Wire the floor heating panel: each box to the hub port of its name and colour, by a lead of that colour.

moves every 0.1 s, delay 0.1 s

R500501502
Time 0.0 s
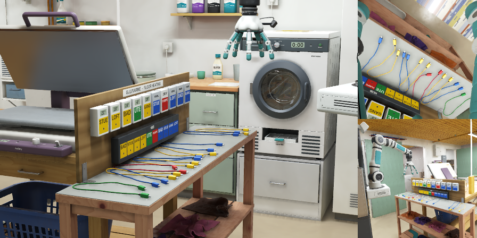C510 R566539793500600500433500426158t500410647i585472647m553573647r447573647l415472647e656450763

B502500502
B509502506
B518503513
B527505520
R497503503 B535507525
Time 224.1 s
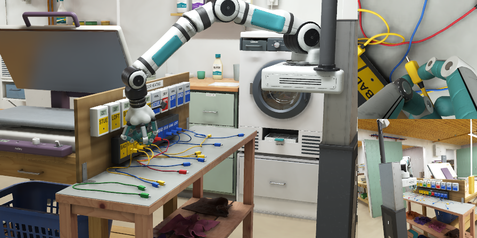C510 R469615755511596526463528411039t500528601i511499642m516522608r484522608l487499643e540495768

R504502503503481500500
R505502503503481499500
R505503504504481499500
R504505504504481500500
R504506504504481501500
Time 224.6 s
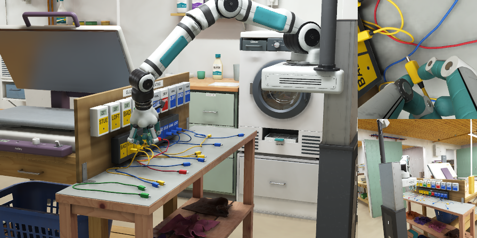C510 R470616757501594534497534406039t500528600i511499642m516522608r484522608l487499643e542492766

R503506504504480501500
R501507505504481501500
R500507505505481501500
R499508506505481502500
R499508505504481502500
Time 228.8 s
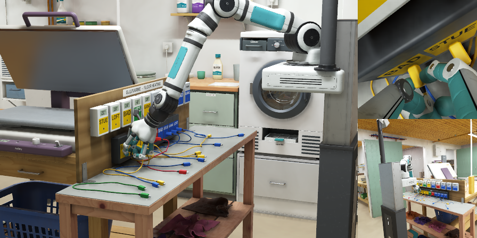C510 R453628769442579520574562474039t500528601i511503641m516522608r484522608l486503642e540492773

hold
R500501502500500500500
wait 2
Ri503498499l499498498
Ri507496500l493496500
Ri507496500l493496500
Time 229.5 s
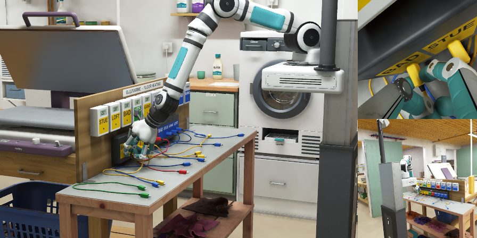C510 R453628769442579520574562474039t500528600i511502641m516522608r484522608l486501642e540492773

R501500501i507496500l493496499
Ri508496503l494496502
Ri503497504l498497503
Ri498498503l503498502
Ri497499502l504499502
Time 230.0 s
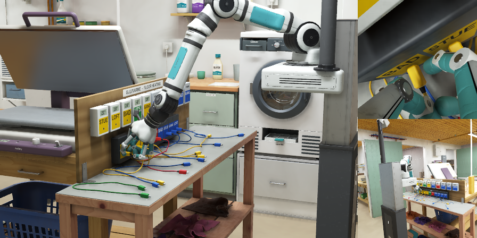C510 R453628769442579520574562474039t500528600i522496643m516522608r484522608l477495644e540492773

Ri499499502l503499502
Ri500499502
hold
hold
R508495498500501500500
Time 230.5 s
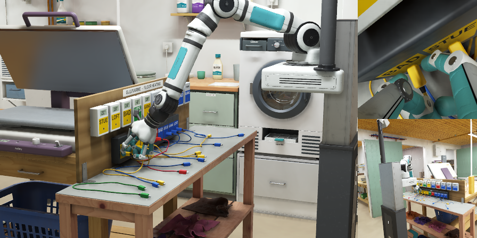C510 R453628769442579520574562474039t500528601i520494646m516522608r484522608l480494646e540492773

R515490495500504500500
R518487492499510500500
R519488491499515499500
R519489491500519499500
R521491491500520499500
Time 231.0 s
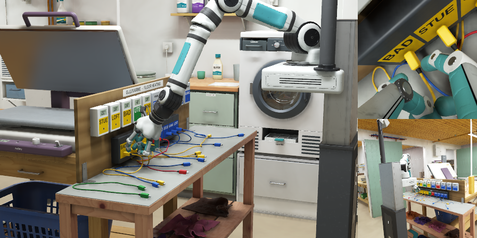C510 R459623766445579527570561464039t500528600i520494646m516522608r484522608l481494646e543487769

R522492492500520499500
R521493493500519499500
R521494493499519499500
R521494493499520499500
R522495494499520499500
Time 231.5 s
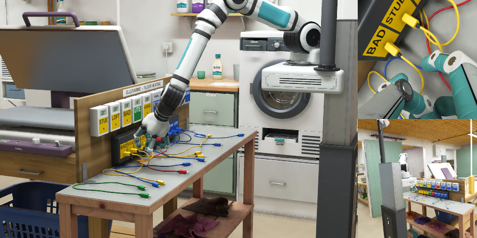C510 R470619762459580544554560441039t500528601i520494646m516522608r484522608l481494646e547485761

R522497494500519500500
R521497496500519500500
R521498497499520499500
R520498498499520499500
R520499499499520500500
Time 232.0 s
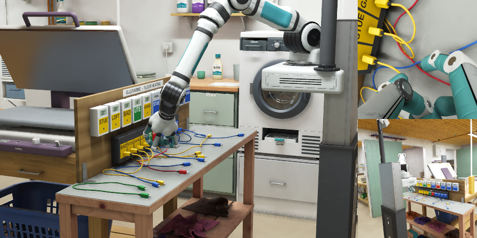C510 R482617760478581554529559424039t500528600i520494646m516522608r484522608l481494646e549486757

R520500500499519500500
R519500501499519499500
R519501502499520499500
R518502503499520500500
R517502504499519500500
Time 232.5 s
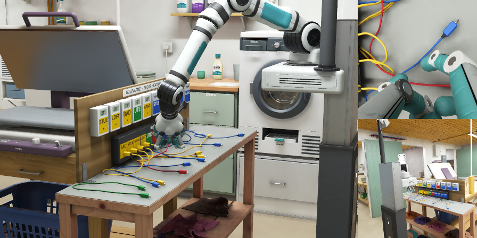C510 R492617759499582557501557418039t500528600i520494646m516522608r484522608l481494646e549487757

R516502505499519500500
R515503506499520500500
R515504506499520500500
R513505507499519500500
R512506508499519500500
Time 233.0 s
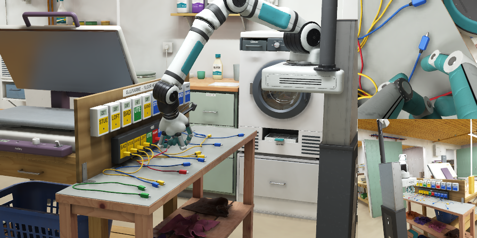C510 R501618762519583552471556422039t500528600i520494646m516522608r484522608l481494646e547488760

R511506508499519500500
R509507509499520500500
R507508509500520500500
R506508510500519501500
R504509509499519501500
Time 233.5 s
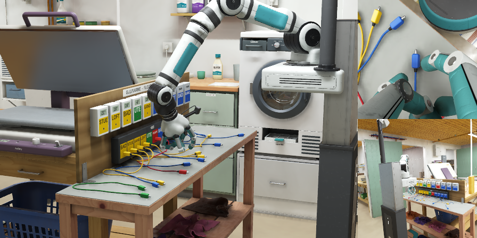C510 R506621766536584541445555437039t500528600i520494646m516522608r484522608l481494646e543491765

R503510509499519501500
R500511509499519500500
R499512509499519500500
R496513508499519501500
R496513506500516501500
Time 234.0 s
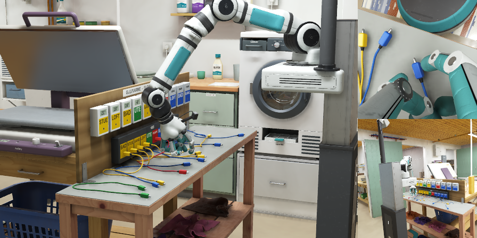C510 R507627770547584525426554459039t500528600i520494646m516522608r484522608l481494646e538495773

R497508503500510501500
hold
hold
hold
R500506504
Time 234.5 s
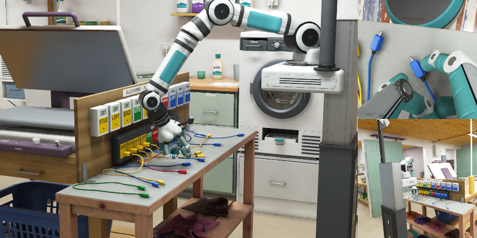C510 R505630771550585517420553472039t500528600i520494646m516522608r484522608l481494646e536498776

R498512506
R498516505500501500500
R500517503
R501514502
R501511501
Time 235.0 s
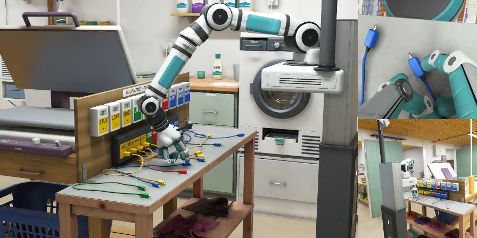C510 R504636772550585517420553472039t500528601i520494646m516522608r484522608l481494646e535504777

hold
hold
R502501500
hold
hold
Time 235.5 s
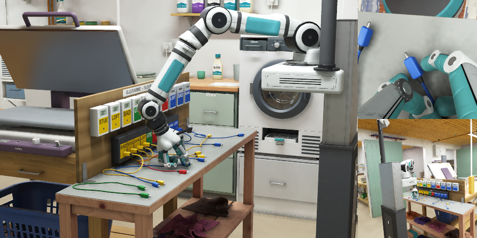C510 R504639773550585517420553472039t500528600i520494646m516522608r484522608l481494646e534506777

R501500501
Ri491503499l511503497
Ri484505492l516505491
Ri484505490l516505491
Ri484505490l516505489
Ri484502489l516503489
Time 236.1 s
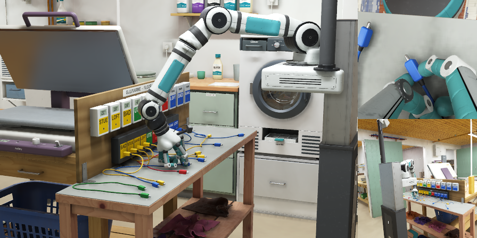C510 R504639773550585517420553472039t500528600i513498644m516522608r484522608l488498643e534506777

Ri483500489
Rl515501490
hold
hold
hold
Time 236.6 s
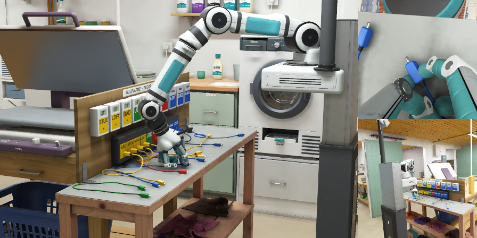C510 R504639773550585517420553472039t500528600i513498643m516522608r484522608l488499642e534506777

R499495500500495500500
R498489500499489499500
R498484500499484499500
R499482501499482499500
R499480503499481499500
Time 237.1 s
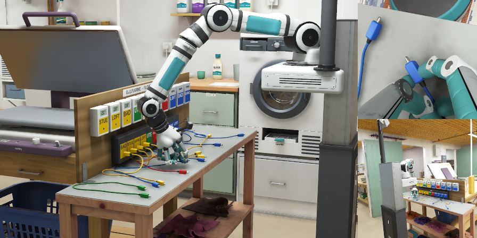C510 R503635773548584523425554461039t500528600i513498643m516522608r484522608l488499642e535503775

R501479506499481498500
R503478510500480498500
R505478512500480498500
R507479515500481498500
R508481519500481498500
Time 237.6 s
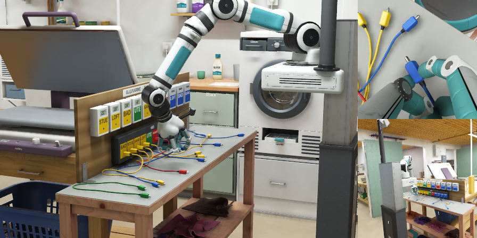C510 R504624777540584538446555436039t500528600i513498643m516522608r484522608l488499642e540492773

R509485521500481498500
R510488523501481498500
R512492525501481498500
R513496526500480498500
R514499527500480498500
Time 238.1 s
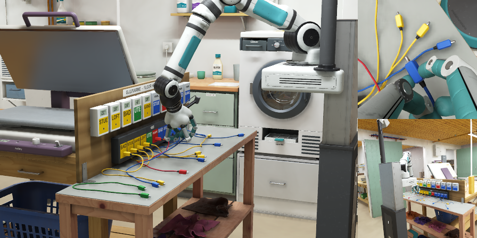C510 R508616788527582550473556422039t500528600i513498643m516522608r484522608l488499642e545480774

R514500527501481498500
R515500528502481499500
R515501529501481499500
R515502529501481499500
R514503528502481499500
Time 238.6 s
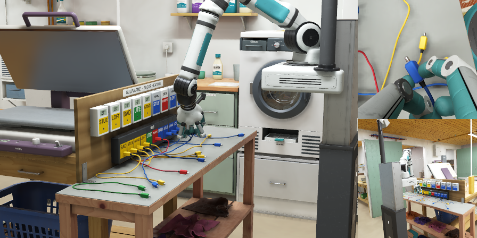C510 R514615803510581558504558418039t500528601i513498643m516522608r484522608l488499642e548472779

R513505527502480499500
R511507528502480498500
R507508528502481499500
R502509529502481499500
R496510528501480499500
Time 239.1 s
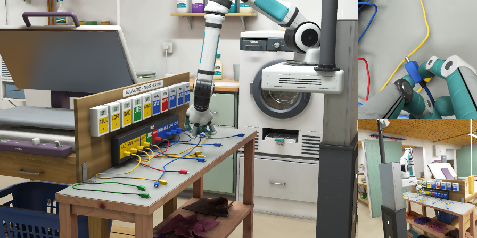C510 R519618818491579560534559427039t500528600i513498643m516522608r484522608l488499642e548470785

R491510527501480499500
R487510526502480500500
R483510525502480500500
R478509522502480500500
R473508520502481500500
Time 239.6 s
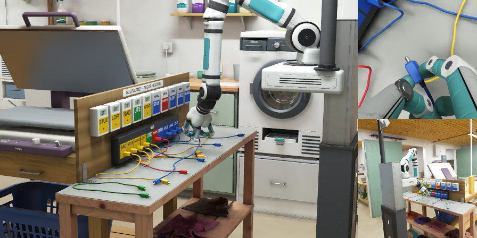C510 R513623832472578555559560446039t500528601i513498643m516522608r484522608l488499642e544474798

R471507518502481500500
R469506517502482501500
R472504515502484501500
R476502513501487501500
R481501509501490500500
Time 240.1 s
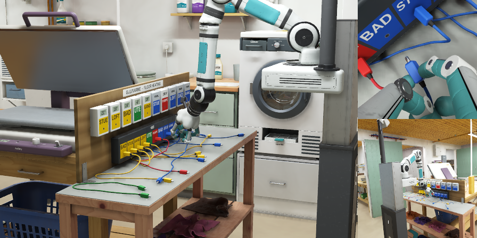C510 R497627841455577546573561470039t500528600i513498643m516522608r484522608l488499642e542479810

R486501507501493500500
R493500504500496501500
hold
hold
hold
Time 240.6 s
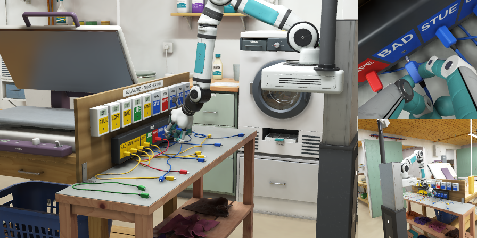C510 R490627844450576541576562479039t500528600i513498643m516522608r484522608l488499642e542480814

hold
hold
hold
hold
hold
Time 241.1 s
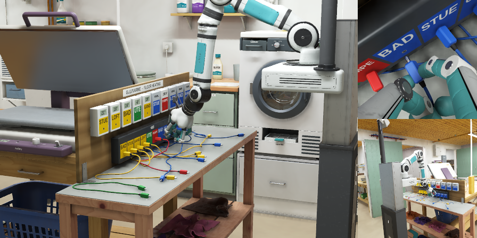C510 R490627844450576541576562479039t500528600i513498643m516522608r484522608l488499642e542480814

hold
R499504501500501499500
R497506502
R495504502
R496502503500501500500
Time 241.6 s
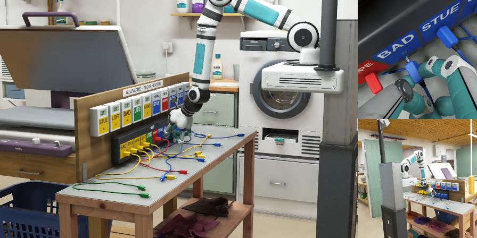C510 R489628845451576542576561478039t500528600i513498643m516522608r484522608l488499642e542482814

R496500503
R496499503
R495499503
R493499503
R493498503
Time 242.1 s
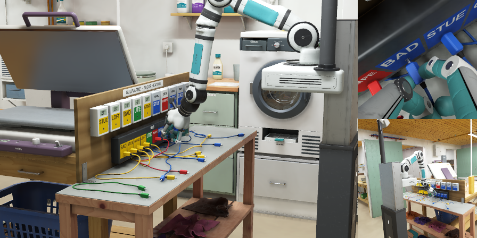C510 R487628846451577542576561477039t500528600i513499643m516522608r484522608l488501642e542482814

R493498503
R494499503
hold
hold
hold
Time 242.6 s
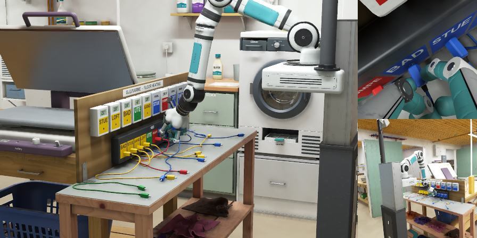C510 R485628846452577542576561477039t500528600i513502642m516522608r484522608l488503641e542482814

R496500503
R495501503
hold
hold
hold
R499501502
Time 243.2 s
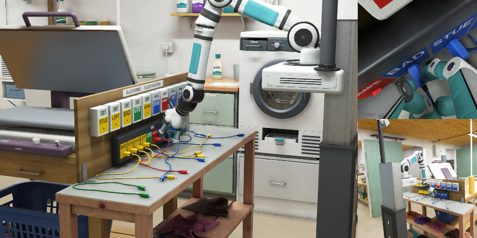C510 R484628846452577542576561477039t500528601i513502642m516522608r484522608l489503641e541483814

R501502501
hold
hold
hold
Ri507497500l493496500
Ri507496500
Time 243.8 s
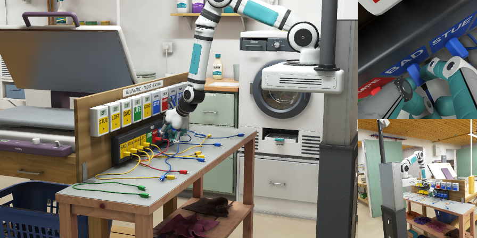C510 R485628846451577542576561477039t500528600i513501642m516522608r484522608l488502641e541483815

Ri507495500l493495500
Ri508496500l491495501
Ri504497503l494496504
Ri500498503l500498503
Ri497499502l507499501
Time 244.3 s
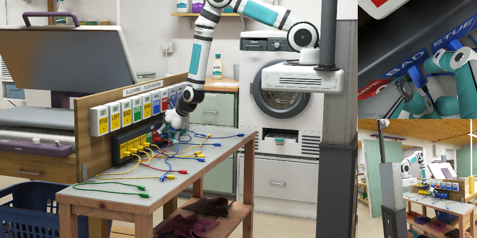C510 R484628847451576542576561477039t500528600i523495643m516522608r484522608l479495643e541483815

Ri498500501l508500501
Ri499500501l501499502
Ri499500502l497499503
hold
hold
R508495498l498500501
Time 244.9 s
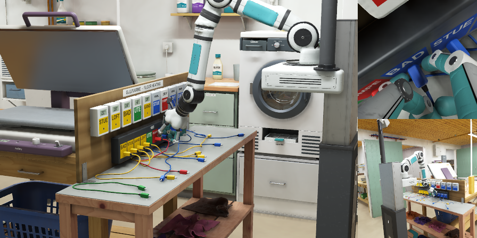C510 R484628847451576542576561477039t500528601i520494646m516522608r484522608l482494646e541483815

R515489495500502500500l497500501
R522483491500506500500i500499500l499500501
R526481488499511500500
R532478486500514500500l501500500
R536476485500514500500
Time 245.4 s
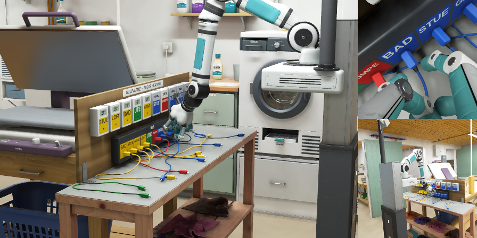C510 R493622843455577546574561471039t500528600i520494647m516522608r484522608l480494647e545475810

R538476484500514500500
R538478484500514500500
R535481486500512499500
R532483487500511499500
R528486489500509500500
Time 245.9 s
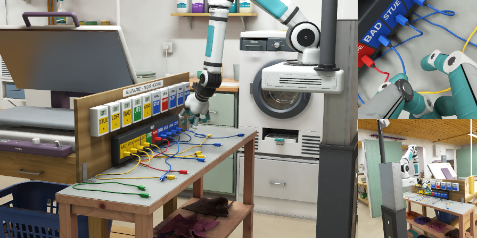C510 R512609835467577555564561454039t500528601i520493647m516522608r484522608l480494647e554462800

R523489491500507500500
R514495496
hold
R501501501
R500500501500501500500
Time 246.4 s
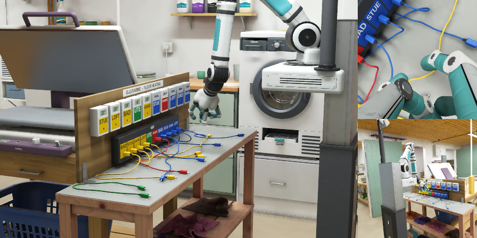C510 R521604831473577558560561448039t500528600i520493647m516522608r484522608l480494647e559457795

R501500500
R502501500500500500500
B500501500
R501501501 B500508500
B500521500
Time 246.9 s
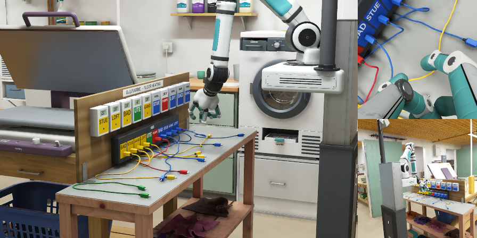C510 R521604831473577558559561447039t500528600i520493647m516522608r484522608l480494647e559457795

B500535500
B500544500
B500546500
B500541500
B500530500
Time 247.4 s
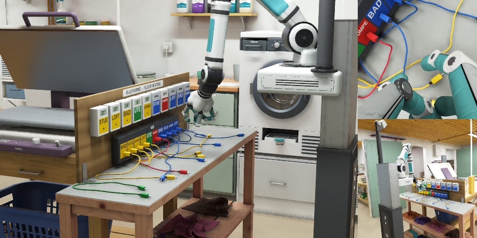C510 R514604814473577558559561447039t500528600i520493647m516522608r484522608l480494647e552457779

B500515500
hold
hold
hold
hold
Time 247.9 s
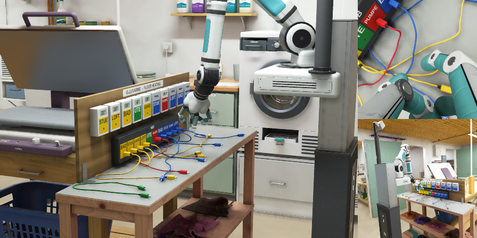C510 R511604807474577558559561447039t500528600i520493647m516522608r484522608l480494647e549457772

hold
hold
hold
hold
R498500494498506499500
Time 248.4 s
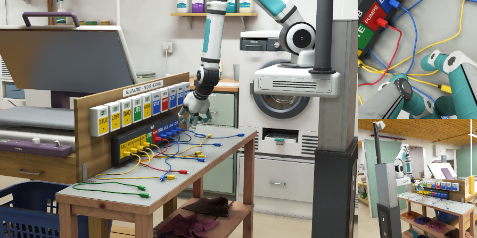C510 R511604807473577558559561447039t500528600i520493647m516522608r484522608l480494647e549457771

R494500486496513498500
R491500480495517498500
R491501479494518498500
R491501479493518498500
R491501478493518499500
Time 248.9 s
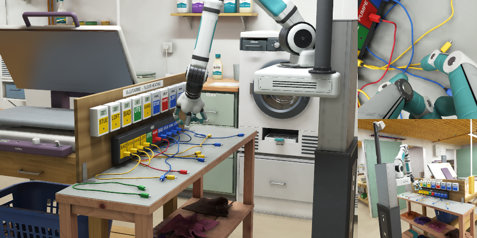C510 R508604799489581557547555431039t500528600i520493647m516522608r484522608l480494647e548458767

R490501477493518499500
R490501476493518499500
R490502475493519500500
R490502475494519500500
R489502475494518501500
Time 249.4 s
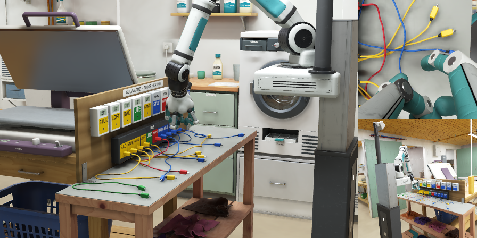C510 R502605786508588548522545413039t500528601i520493647m516522608r484522608l480494647e546461764

R489502474494518501500
R489502473494519501500
R489503473495519502500
R489503473496518502500
R489503473496518502500
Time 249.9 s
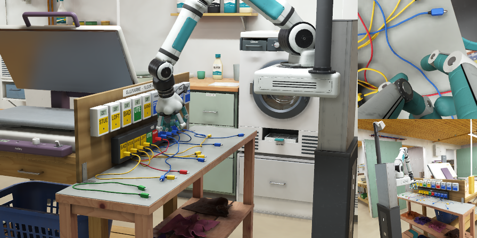C510 R496606771520592534490536407039t500528600i520493647m516522608r484522608l480494647e542466761

R489503472496519503500
R489504471496519503500
R488504471497519503500
R489504472498519503500
R489505471498519503500
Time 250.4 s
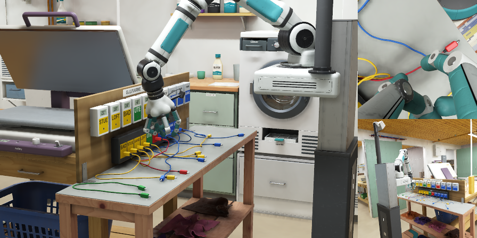C510 R489607755525595520457530415039t500528601i520493647m516522608r484522608l480494647e538471758

R489505471498518502500
R489505471499519502500
R489506472500519502500
R489506472500519502500
R490506472500519501500
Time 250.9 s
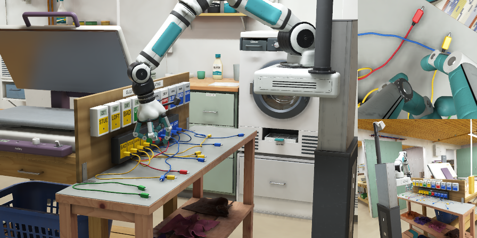C510 R483610739527596510429527435039t500528600i520493647m516522608r484522608l480494647e535478753

R490506472501519501500
R490507473501519500500
R490507475501519500500
R490508476501519499500
R491508476501519499500
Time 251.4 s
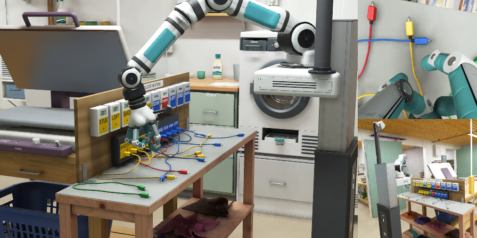C510 R477613724528596503411527464039t500528600i520493647m516522608r484522608l480494647e532487748

R492508477501519498500
R492508478501518498500
R492508480501518497500
R493509481501519496500
R494509483501519496500
